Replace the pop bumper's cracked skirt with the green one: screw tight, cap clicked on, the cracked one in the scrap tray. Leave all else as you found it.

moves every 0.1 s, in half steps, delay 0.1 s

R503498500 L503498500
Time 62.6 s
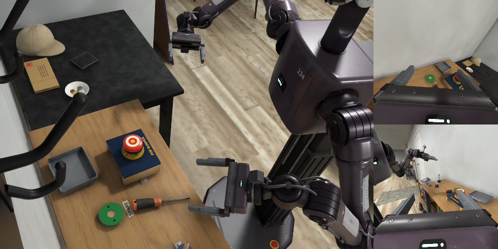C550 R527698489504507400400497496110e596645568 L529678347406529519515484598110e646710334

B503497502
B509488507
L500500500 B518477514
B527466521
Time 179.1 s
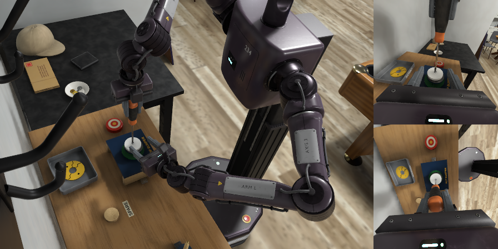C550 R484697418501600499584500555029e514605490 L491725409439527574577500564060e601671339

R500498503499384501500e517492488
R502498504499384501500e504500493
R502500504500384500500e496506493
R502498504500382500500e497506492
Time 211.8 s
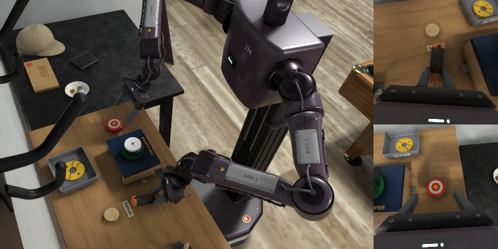C550 R469748462452582470448500585090e493652548 L505756375448584489479500598030e601673340

R480536489 L504522501
R478538488e490528482 L504522501
R480536489e497538489 L501516501
R480534489e494532486 L501508501500498500500
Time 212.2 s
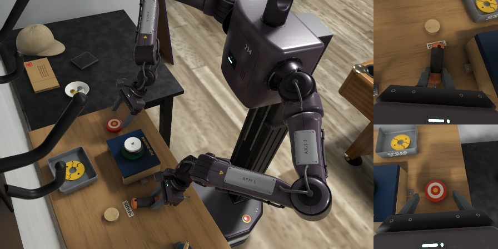C550 R465755459452582471448500585086e491656545 L505760375448585489479500598030e601674340

R481530491e494522480 L503504503
R489520495e494510483
R496508499 L501498501
R500502500
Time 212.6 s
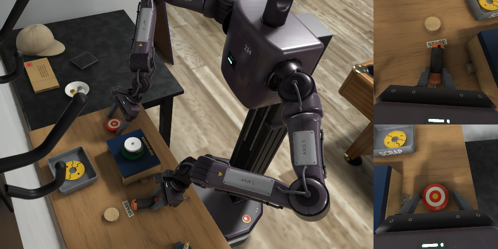C550 R461762457452582471448500585086e490661542 L505762375448585488478500598030e601675340

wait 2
R501498501500500500460 L501498501500500500531
R501498501500500500460
R501498501499500501460
hold
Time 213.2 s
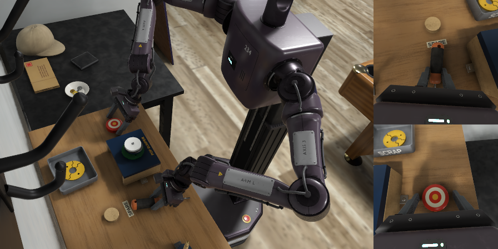C550 R460762457452582471448500585086e490661541 L505762375448585488478500598030e601675340

R501500501500500500460
R501500501500500500460
R501500501500500500490
R501500501500500500490
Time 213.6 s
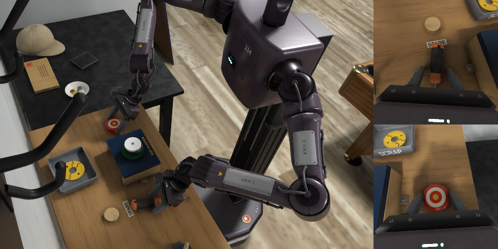C550 R460762457451582470448500585067e490661542 L505762375448585488478500598061e601675340

R501500501500500500490
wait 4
R501494501 L504496501
R501486501 L506490503
R501464501 L513476504
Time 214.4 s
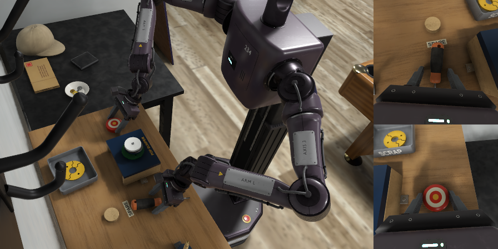C550 R460762457451582470448500585067e490661542 L505762375448585489478500598061e601675340

R503446500 L520464505
R503430500 L527454506
R508420497500498500500 L527446506
R520424488500494500500 L524442506
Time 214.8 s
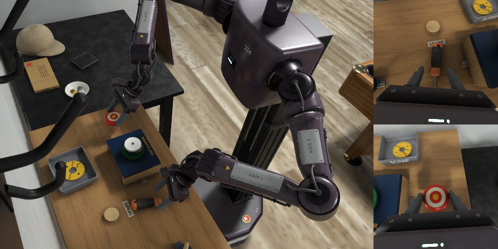C550 R461749456451582470448500585067e491656545 L510753376448585488478500598061e605672340

R533432474500488500500e497464489 L520440505499500499540
R549440461500482500500 L507432501
R561446450500478500500 L494428500
R568458449503478500500 L486424498
